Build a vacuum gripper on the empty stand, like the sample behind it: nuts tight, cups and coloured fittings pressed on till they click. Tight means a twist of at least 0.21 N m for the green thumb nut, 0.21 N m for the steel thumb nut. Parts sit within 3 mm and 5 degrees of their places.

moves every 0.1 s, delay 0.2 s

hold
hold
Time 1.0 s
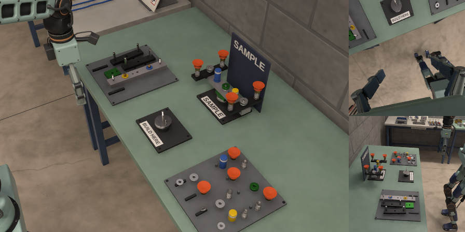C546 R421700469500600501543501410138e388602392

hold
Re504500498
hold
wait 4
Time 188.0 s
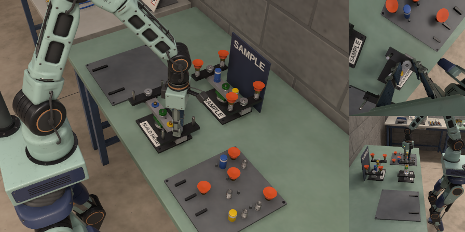C546 R499745473501600501497501400037e440610460

R500500500500448500500
R500500499500448500500
R500500500500447500500
R500500500499448500500
R500500500499448500500
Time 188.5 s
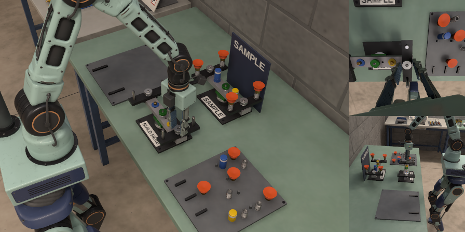C546 R498745473501600501589500453037e442610455

R500500500500448500500
R500500500501449500500
R500500499500449500500
R500500500500447500500
R500500500500447500500
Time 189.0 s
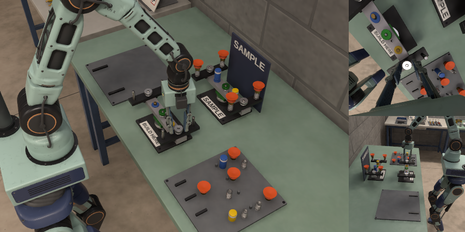C546 R498745473501600500587499550037e444609449

R500500500500448500500
R500500500500448500500
R500500500500448500500
R500500500500460500500
R500500500500480500500
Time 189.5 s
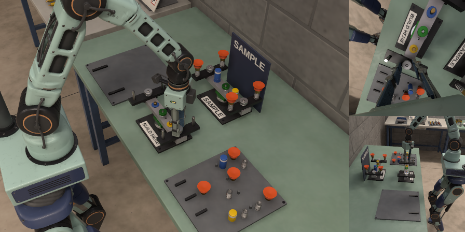C546 R498745473501600501507499600037e446610443

hold
hold
R500500500500501500481
hold
R500500500500500500500
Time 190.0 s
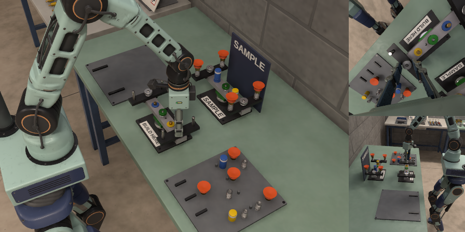C546 R499745473501600500498500600034e447610442

hold
hold
hold
R500500500500512500500
R500500500500533500500
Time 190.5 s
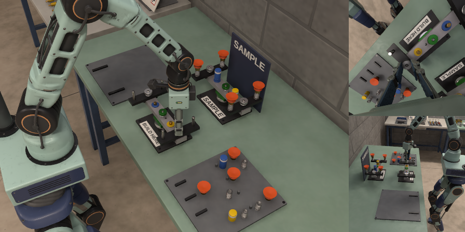C546 R499745473501600501500499600028e447610442

R500500500500548500500
R500500500500552500500
R500500500500553500500e494498514
R500500500500552500500
R500500500500553500500
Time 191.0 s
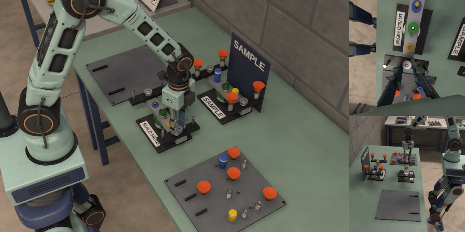C546 R499745473501600500579499562028e445610447

R500500500500554500500
R500500500500552500500
R500500500500553500500
R500500500500553500500
R500500500500551500500
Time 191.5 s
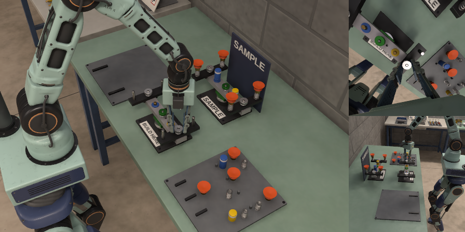C546 R499745473501600500597500474028e443610453

R500499500500552500500
R500499500500552500500
R500499500500553500500
R500499500500552500500
R500499500500552500500
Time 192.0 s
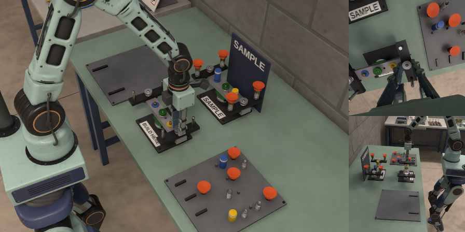C546 R499745473501600501531500405028e441610458

R500499500500553500500e493502515
R500499500500553500500
R500499500500553500500
R500499500500553500500
R500499500500553500500
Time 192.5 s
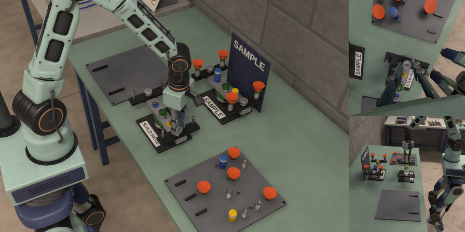C546 R499745473501600501436501423028e438611466

R500499501500551500500
R500499501500552500500
R500499501500553500500
R500499501500552500500
R500499501500540500500
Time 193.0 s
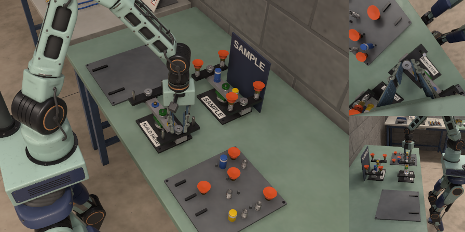C546 R499745473501600501403501523028e435614474

R500498501500519500500
hold
hold
R500498501500499500510
R500498501500499500509
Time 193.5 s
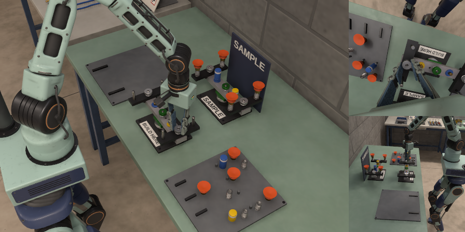C546 R499745473501600501413501549028e434615477

hold
hold
R499501500500496500500
R499501499500478500500
R500500499500459500500
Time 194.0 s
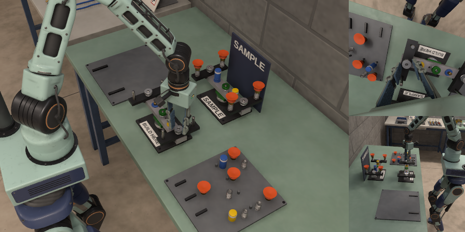C546 R498745473501600501409501542038e434615477

R500500499500450500500
R500500500500448500500
R500500500500450500500
R500500500499450500500
R500500500500448500500
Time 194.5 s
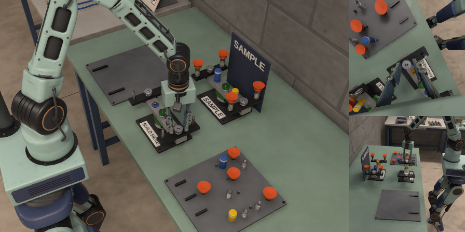C546 R498745473501600501408501460038e437612469

R500500500500449500500
R500500499500448500500
R500500500500449500500
R500500500500449500500e503498492
R500500500500449500500
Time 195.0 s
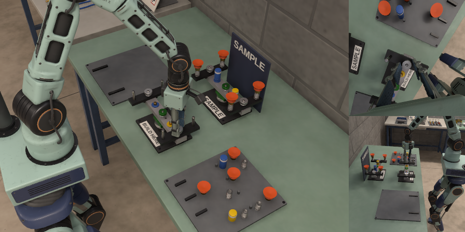C546 R498745473501600500483501401037e439610461

R500500500500448500500
R500500499500450500500
R500500500500449500500
R500500500500449500500
R500499500500450500500
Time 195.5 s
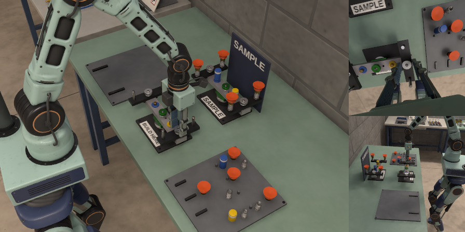C546 R498745473501600501579500439037e441610456

R500499500500450500500
R500500500500449500500
R500501500500449500500
R500500500500448500500
R500500500500450500500
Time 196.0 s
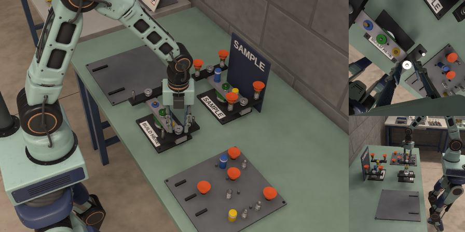C546 R498745473501600501598499522037e444609450

R500500500500449500500
R500500500500452500500
R500500500500471500500
hold
hold
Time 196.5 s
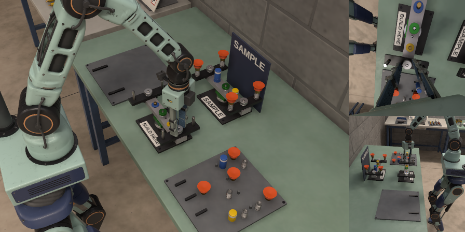C546 R498745473501600501549499587038e446610445

R500500500500500500481
hold
hold
hold
R500500500500504500500
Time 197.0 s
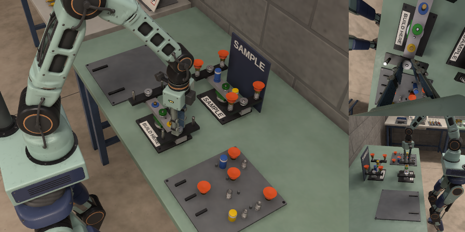C546 R498745473501600501548499588029e446610445

R500500500500523500500
R500500500500542500500
R500500500500550500500
R500500500500552500500
R500500500500552500500
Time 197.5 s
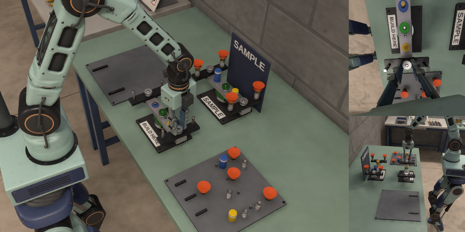C546 R498745473501600501590499543028e445610448

R500500500500553500500e494500514
R500500500500551500500
R500500500500552500500
R500500500500552500500
R499500500500551500500
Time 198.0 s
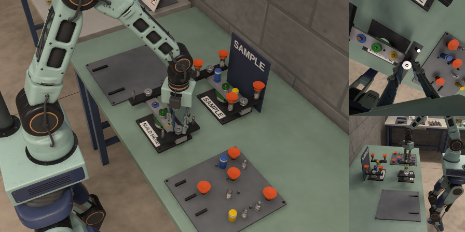C546 R499745473501600501589500455028e442610454

R499499500500552500500
R499499500500552500500
R499499500500552500500
R499499500500553500500
R499499500500553500500
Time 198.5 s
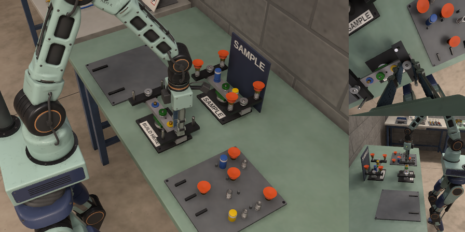C546 R499745473501600501500501400028e440610460

R499499500500551500500
R499499501500553500500
R499499501500552500500e494503516
R499499501501551500500
R499499501501551500500
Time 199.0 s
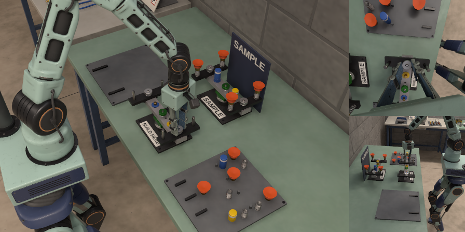C546 R499745473501600500422501438028e437611467

R499499501500552500500
R499499501500552500500
R500499501500552500500
R500499501500549500500
R500499501500531500500
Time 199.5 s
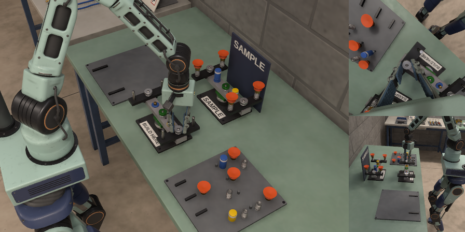C546 R499745473501600500408500539029e435614475

R499499500500511500500
hold
hold
R499499500500501500510
hold
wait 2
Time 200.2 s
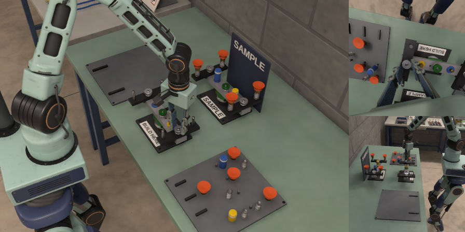C546 R499745473501600501417501555029e434615478

hold
hold
R500496499
R500489499
R506484496500498500497
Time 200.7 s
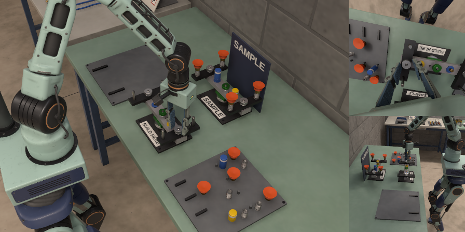C546 R498744473501600501417500556039e433615478

R516483492500495500500
R528489486500491500500
R539500478500487500500
R546508474500485501500
R549511473500485500500
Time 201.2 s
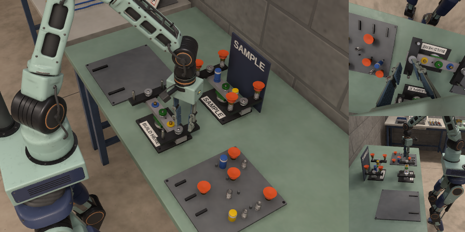C546 R510738467501600501410501544036e439616475

R545510476500486499500e539523496
R541509478500487499500
R532511482500489499500
R521516489500493499500
R512517494
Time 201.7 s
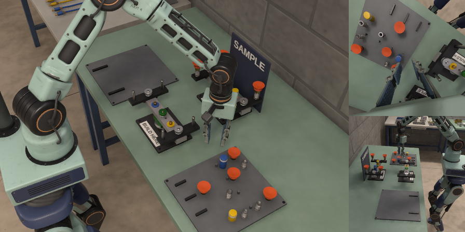C546 R533744454500600500402500520036e460628472

R504515499500499499500
R500510500
R500506500
R500503500
hold
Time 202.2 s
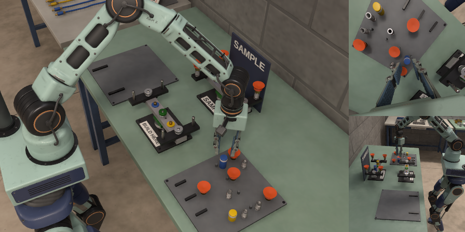C546 R536750453500600500401500517036e465632471

hold
R500500500
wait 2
R499505501
R499511501
R500515501
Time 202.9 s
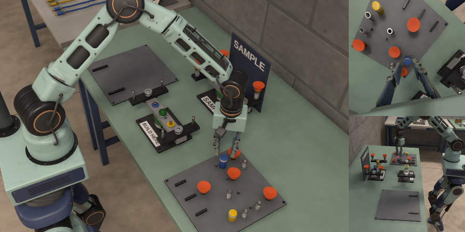C546 R536751453501600500401501517036e465633471

R500515500
R500515500
R500515500
R500511500
R500507500
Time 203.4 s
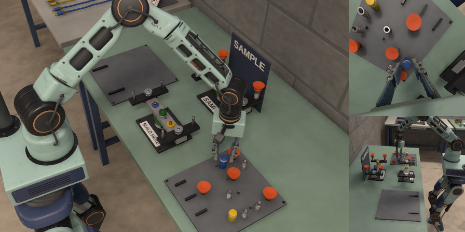C546 R536760453500600500401500517036e469637472

R500504500
hold
hold
R500499500500500500484
hold
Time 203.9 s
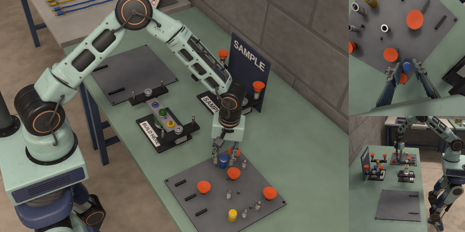C546 R536762453501600500401501517036e470638472

hold
hold
hold
hold
R500493500500500500496
R499483501
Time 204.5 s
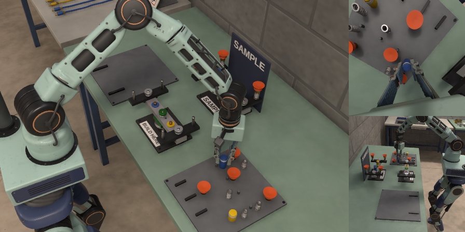C546 R536762453501600500401500517023e470637472

R497468502
R494455505
R488450511500499500500
R482451518
R474458526499499501500
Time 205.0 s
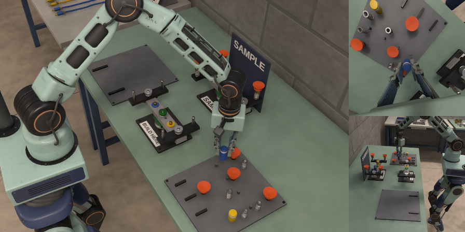C546 R534746455502600501401501517023e459627471

R466466532
R461477537500498501500
R459486539500498501500
R459492540500498501500
R458495542
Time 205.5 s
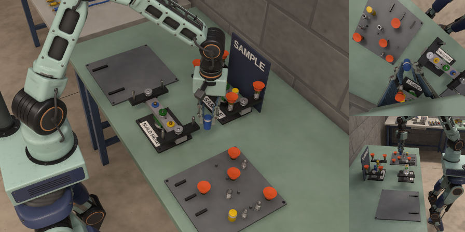C546 R517727471502600501401502514023e437613472

R458497541500498501500
R457497541e471492499
R459497540500498501500e474494499
R459498540e477495498
R465506533500499501500
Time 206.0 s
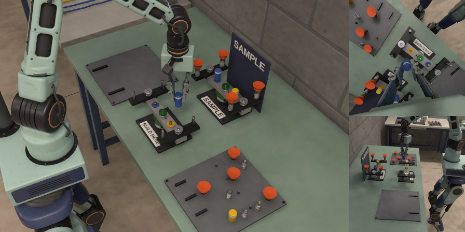C546 R491724496501600500401501510023e420608471

R472516527
R482523518501499500500
R493525508
R498521502
R500515500
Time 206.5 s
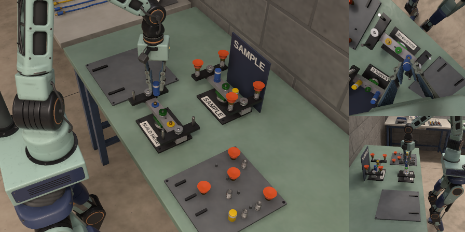C546 R478733508501600500400501509023e416610476

R500508500
R500503500
R500501500
R500501500
hold
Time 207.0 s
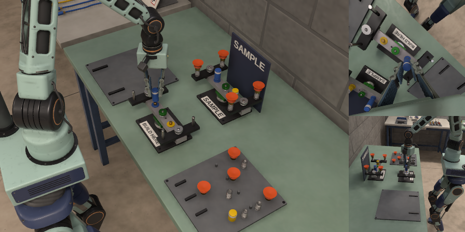C546 R478738508501600501400501509023e417611478

hold
hold
R499501500500500501490
R498503500
R499503500
R500503500
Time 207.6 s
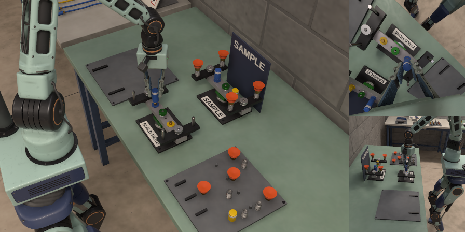C546 R477738508500600501400500509023e417611479

R500505500
R500509500
R500512500
R500514500
R500512500
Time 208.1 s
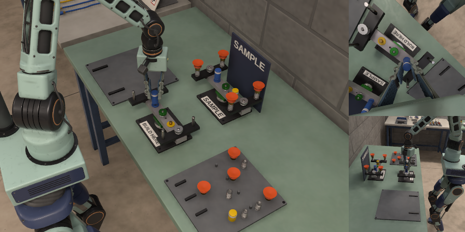C546 R477742508500600500400500509023e419613481

R500513500
R500509500
R500503500
R500499500
R500497500
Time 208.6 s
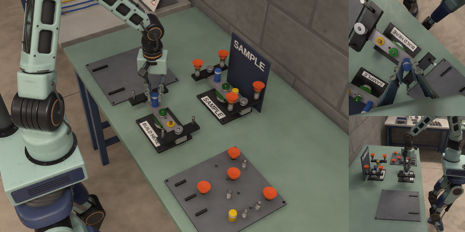C546 R477743508500600501400500509023e419613481

R500496500
hold
hold
R500496500500500500510
hold
hold
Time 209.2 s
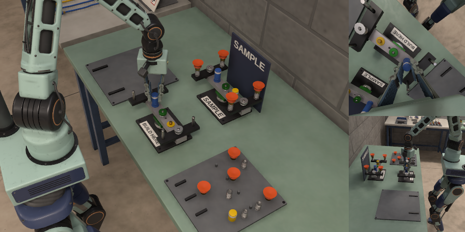C546 R477743508500600501400500509023e419613481

hold
R500497500
R500489500
R502481495500498500503
R507474486500495500500
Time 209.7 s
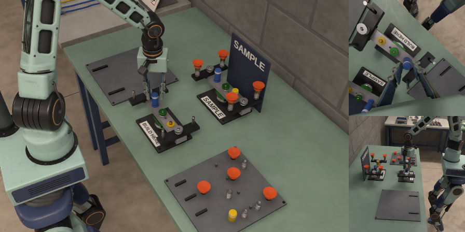C546 R478740508500600501400500509033e418612479

R515478474500491500500
R523491461499486500500
R527503453499483501500
R529508451500482500500
R529509450500482500500
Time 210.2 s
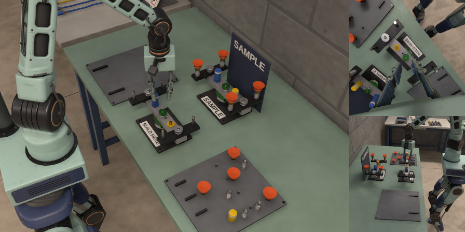C546 R489733489500600501401500485036e422608469

R529509450500482500500
R529509450500482499500
R528509450499481499500
R529509449499481500500
R530509451500482500500
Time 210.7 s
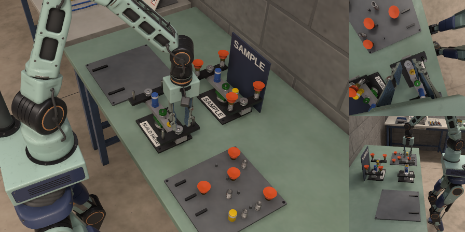C546 R503737464500600501411501454036e437610464

R529509451500482499500
R529508449500481499500e531513486
R530509449499481499500e531514483
R530509449499482499500e531515478
R529509450500482499500e529516476
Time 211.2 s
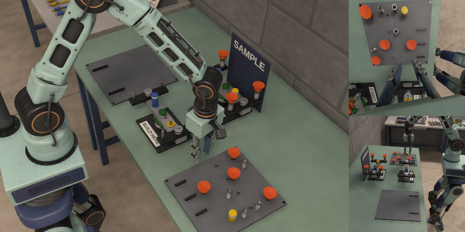C546 R522743433500600500435500424036e455617455

R528508451500482499500
R527508453500483499500
R524507459500485499500
R518510468500489499500
R512515479499493499500
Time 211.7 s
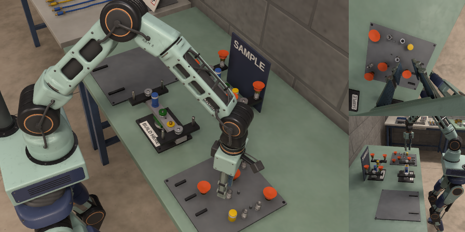C546 R536747408500600501461501408036e470627441

R507517489499496499500
R503515496
R501511500
R500506501
hold
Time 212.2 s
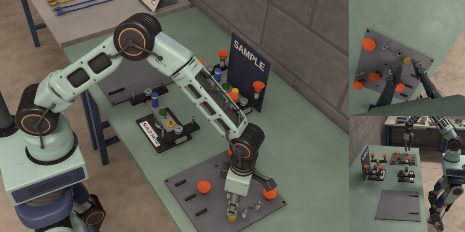C546 R539755404501600500466501406036e476633437

R499501500
hold
R500500500
hold
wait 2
R501506500
